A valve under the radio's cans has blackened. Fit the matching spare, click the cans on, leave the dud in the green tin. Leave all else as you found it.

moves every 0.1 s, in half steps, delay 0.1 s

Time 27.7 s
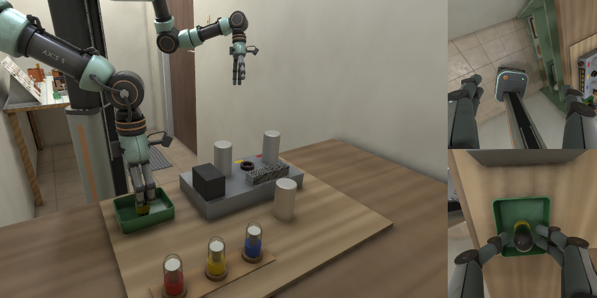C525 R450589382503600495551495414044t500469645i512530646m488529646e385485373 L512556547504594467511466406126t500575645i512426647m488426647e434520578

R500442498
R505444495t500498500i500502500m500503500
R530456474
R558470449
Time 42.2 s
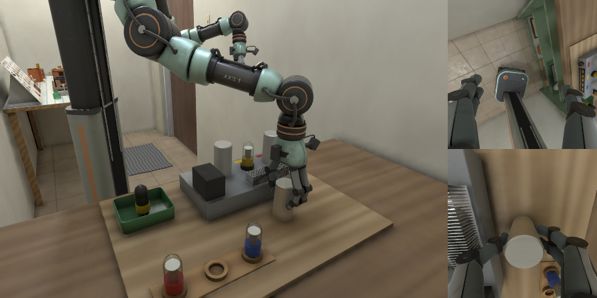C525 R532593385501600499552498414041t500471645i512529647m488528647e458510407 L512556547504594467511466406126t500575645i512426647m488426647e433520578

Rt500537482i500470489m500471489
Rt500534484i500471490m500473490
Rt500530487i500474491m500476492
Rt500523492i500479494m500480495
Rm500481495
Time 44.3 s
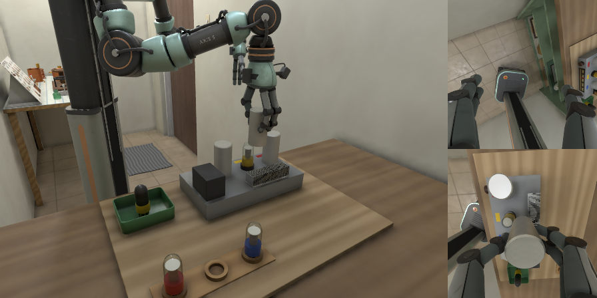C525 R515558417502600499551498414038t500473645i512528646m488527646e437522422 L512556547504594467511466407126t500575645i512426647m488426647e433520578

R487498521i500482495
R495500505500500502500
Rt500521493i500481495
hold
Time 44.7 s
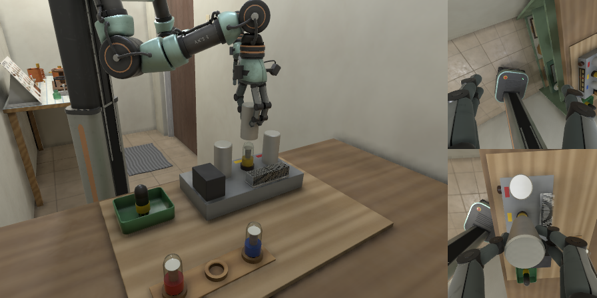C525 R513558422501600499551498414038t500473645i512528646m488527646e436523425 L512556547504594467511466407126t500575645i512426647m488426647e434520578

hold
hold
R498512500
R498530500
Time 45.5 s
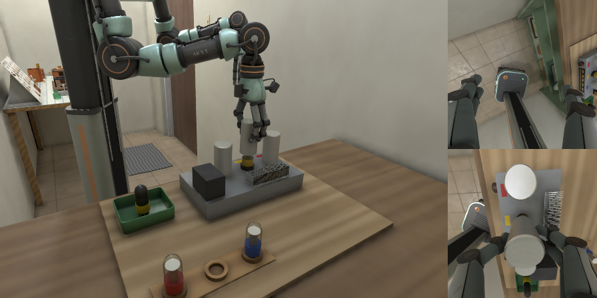C525 R513572421500600499551499414038t500473645i512528646m488527646e434523426 L512556547504594467511466407126t500575645i512426647m488426647e433520578

R496546501t500527489i500476492m500478493
R498534500t500526490i500477493m500479493
R498526500t500521493i500481495m500483495
R498526500
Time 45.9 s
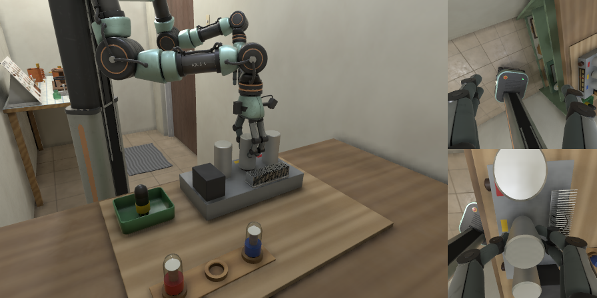C525 R513581421501600499551498414038t500473645i512528646m488527646e433523427 L512556547504594467511466407126t500575645i512426647m488426647e433520578

R496526501
R494532499t500525490i500480494m500481494
R494534499t500529488i500476493m500478493
Rt500533486i500473491m500474492
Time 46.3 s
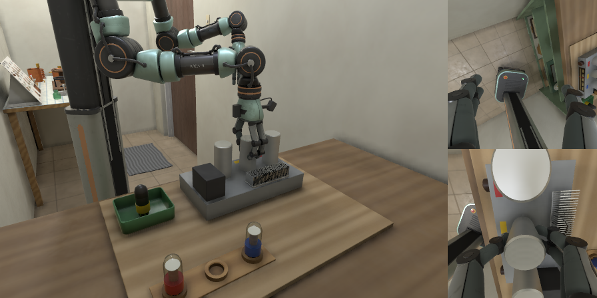C525 R513582422502600498551497414038t500473644i512528646m488527645e433523427 L512556548504594466511466407126t500575645i512426647m488426647e434520578

Rt500534484i500471490m500472491
Rt500535484i500470490m500471491
R496526499
R496518499
R496508499t500527489i500477493m500478494
R496504499t500510498i500492499m500492499
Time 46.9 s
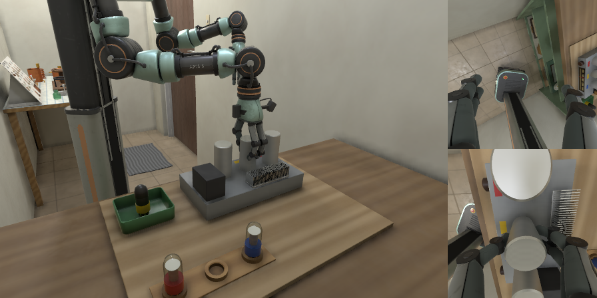C525 R513582422502600498552497414037t500474644i512528646m488527645e433524427 L512556548504594466511466407126t500575645i512426647m488426647e434520578

R496500499t500499500i500501500m500501500
Rt500498500i500502500m500502500
R496500501t500498500i500503500m500503500
Rt500497500i500503500m500504500
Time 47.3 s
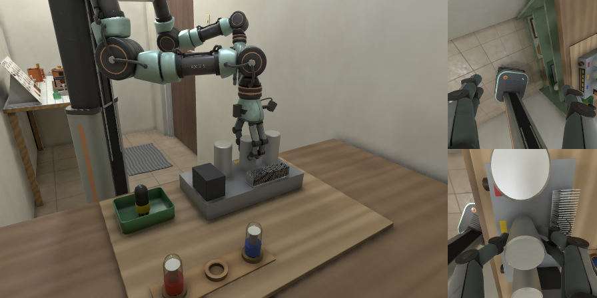C525 R513582421501600498552498414042t500471644i512531646m488530646e433524427 L513556547504594467511466407126t500575645i512426647m488426647e434520578

Rt500493500i500506500m500506500
Rt500493501m500505501
Ri500503501
hold
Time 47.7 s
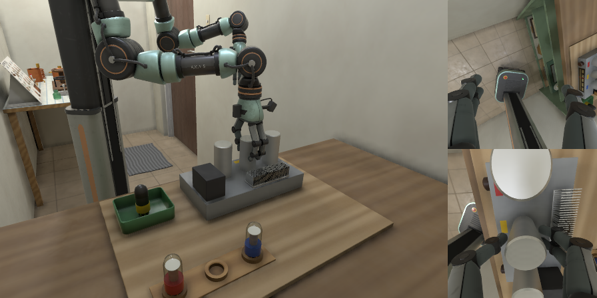C525 R513582422501600499551498414054t500465645i512536646m488535646e433524427 L512556547504594467511466407126t500575645i512426647m488426647e434520578

R498496498t500495500i500504500m500504500
R498484498t500487500i500512500m500512500
R498468500t500486500i500513500m500514500
R498442500
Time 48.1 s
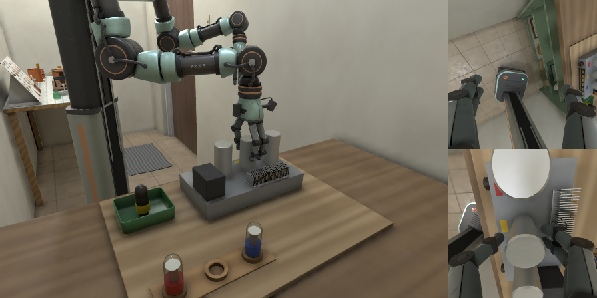C525 R513580421501600499551498414070t500456645i512543647m488542647e432523427 L512556547504594467511466407126t500575645i512426647m488426647e434520578

R498420498500500498500m500505500
R495406493493500497500
R490402488489500494500
R485406482482500489500
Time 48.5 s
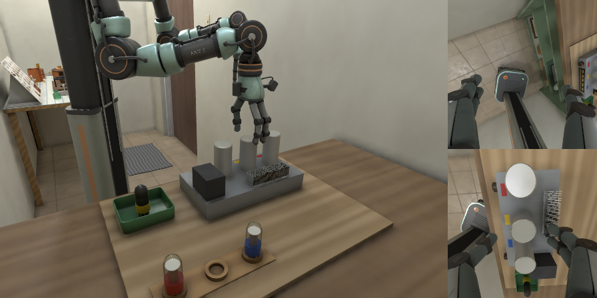C525 R512563421503600496551495414084t500449645i512549647m488550647e433523427 L512556547504594467511466407126t500575645i512426647m488426647e433520578

R482416479477500488500
R484436481482502489500
R489458486487500494500
R495480493493500497500
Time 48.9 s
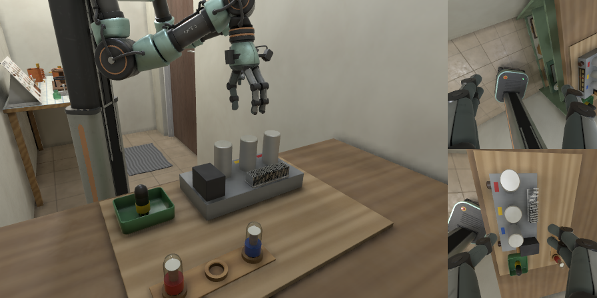C525 R510548417511598484550481416084t500449645i512549647m488550647e431524429 L512556547504594467511466407126t500575645i512426647m488426647e433520578

hold
hold
hold
hold
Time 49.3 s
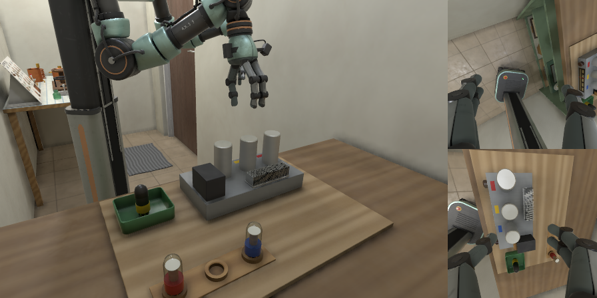C525 R509546416512597481550478416084t500449645i512549647m488550647e431524430 L512556547504594467511466407126t500575645i512426647m488426647e434520578

hold
hold
hold
R498498498
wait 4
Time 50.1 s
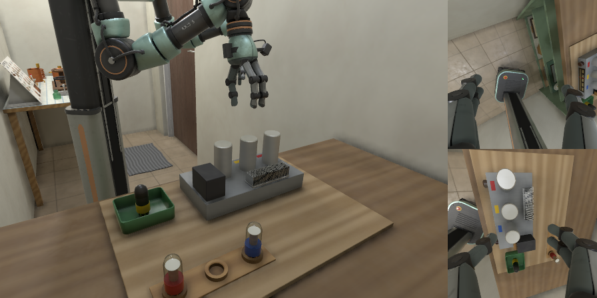C525 R509545416512597481550478416084t500449645i512549647m488550647e431524430 L512556547504594467511466407126t500575645i512426647m488426647e434520578

hold
hold
hold
hold
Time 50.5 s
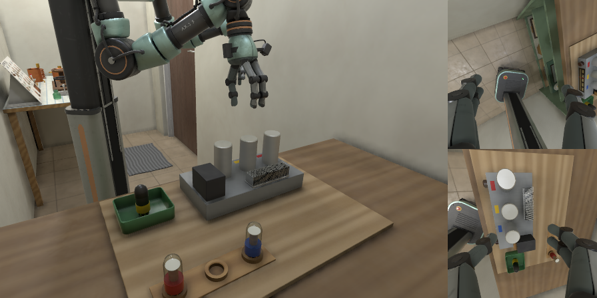C525 R509545416512597481550478416084t500449645i512549647m488550647e431524430 L512556547504594467511466407126t500575645i512426647m488426647e434520578

hold
hold
hold
hold
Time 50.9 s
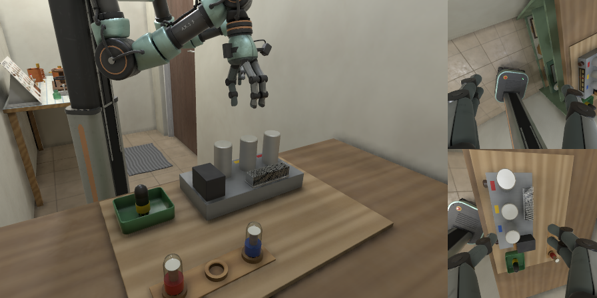C525 R509545416512597481550478416084t500449645i512549647m488550647e431524430 L512556547504594467511466407126t500575645i512426647m488426647e434520578

done
